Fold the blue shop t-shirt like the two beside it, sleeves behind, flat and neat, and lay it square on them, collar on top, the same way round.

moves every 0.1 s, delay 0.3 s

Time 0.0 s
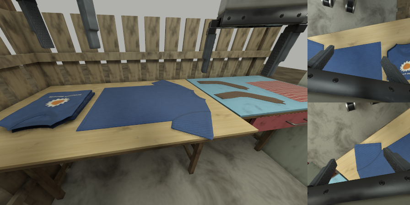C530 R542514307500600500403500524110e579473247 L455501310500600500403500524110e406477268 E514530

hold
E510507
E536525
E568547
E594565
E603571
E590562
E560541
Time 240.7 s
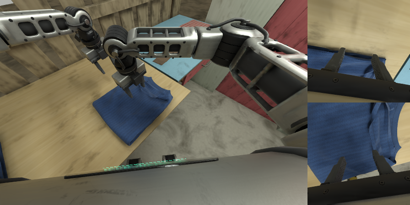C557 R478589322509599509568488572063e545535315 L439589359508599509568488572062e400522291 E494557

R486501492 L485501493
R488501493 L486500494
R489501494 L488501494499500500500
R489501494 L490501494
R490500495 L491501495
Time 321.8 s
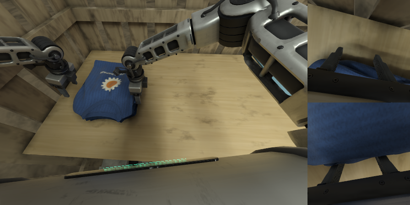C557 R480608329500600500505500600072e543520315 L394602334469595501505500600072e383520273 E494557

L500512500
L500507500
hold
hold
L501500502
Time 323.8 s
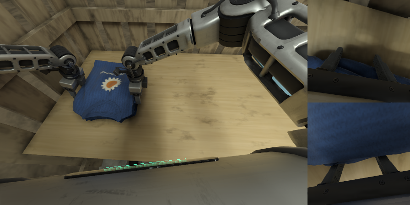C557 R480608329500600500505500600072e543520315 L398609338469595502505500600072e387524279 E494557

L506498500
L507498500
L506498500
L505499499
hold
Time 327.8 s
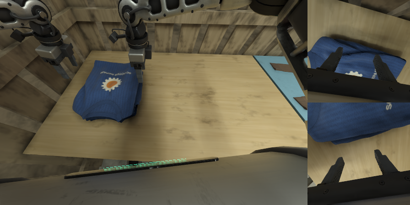C557 R485576337500600500505500600072e551505312 L406577343483599500505500600072e387512277 E494557

R497490508 L508489504500500498500
R497491507 L507490504500500498500
R497492506 L506491504500500498500
R498493505 L505493503
R499496503 L503496502500500499500
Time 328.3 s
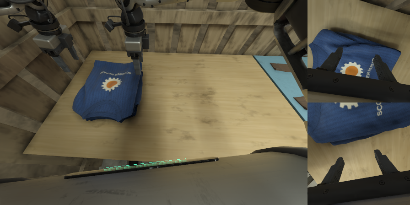C557 R483570342500600500505500600072e548504312 L411570346488599500505500600072e389510279 E494557

L501499501
hold
hold
R498500506501500501460 L501501505501500500460
R496501513502500501460 L502502511502500499460
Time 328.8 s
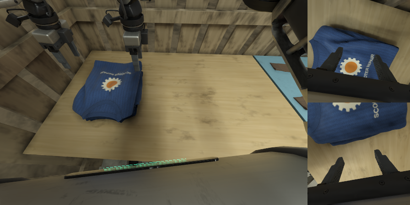C557 R482568343500600500505500600072e547503312 L412568347490599500505500600072e390510280 E494557

R494503517503500502460 L502502517502500498462e509500509
R493504520504500502481 L502503520503500498500e510501510
R493505523505500503500 L503504522503501498500e511503510
R492507525506500503500 L503507523504500498500
R492509526507501503500 L503509525504500498500
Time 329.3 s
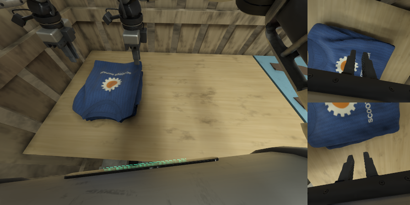C557 R480569350497600504505496600015e544506312 L413569353492600504505497600014e393510283 E494557

R493510526507500503500 L503510526505501498500
R494511526507500504500 L503512525505501497500
R494513525507500504500 L502513524505500497500
R495514523507500504500 L502514523505500499500
R496515522507500504500 L501515522505500500500
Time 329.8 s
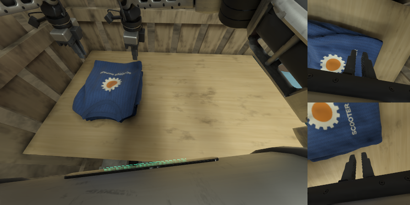C557 R476574364491598516506484599015e539511313 L414574366497599511505489599014e400515290 E494557

R497517520507500504500 L501517520504500501500
R497518518506500504500 L501518518504500501500
R498518515505500503500 L501518516504500500500
R499517512505500502500 L501516513504500500500
R500514510505500502500 L500514510503500501500
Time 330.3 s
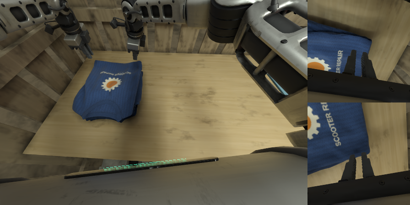C557 R474583375484595528508473596015e536519313 L415583378497598519505481598014e409522296 E494557

R500511507503500502500 L500511508502500501500
R500506504 L500507504
L500502501501500500500
hold
hold
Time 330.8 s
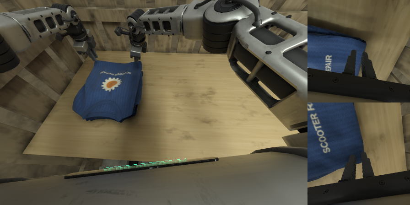C557 R474590380481592534509467594015e536524313 L415590383497597523506477597014e414527298 E494557

hold
R500502501 L500503501
R500505501 L500505501
R500507500 L501506500
R501506500501500500500 L500505500
R500505500 L500506500
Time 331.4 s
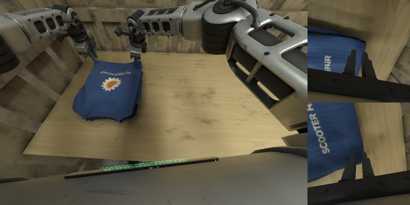C557 R474590380481592534509467594015e535525313 L415591383497597524505476597014e414527298 E494557

R500506500 L500506500
R500506500 L500506500
R500506500 L500505500
R500506500 L500505500
R500506500 L500506500
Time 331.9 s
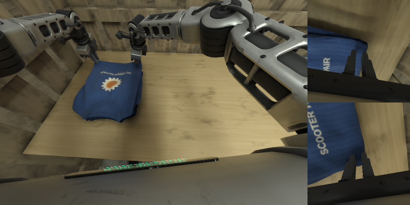C557 R474594380481592534508467594015e535526313 L415594383497597524505476597014e414529299 E494557

R500505500 L500506500
R500505500 L500506500
R500506500 L500505500
R500506500 L500505500
R500506500 L500506500
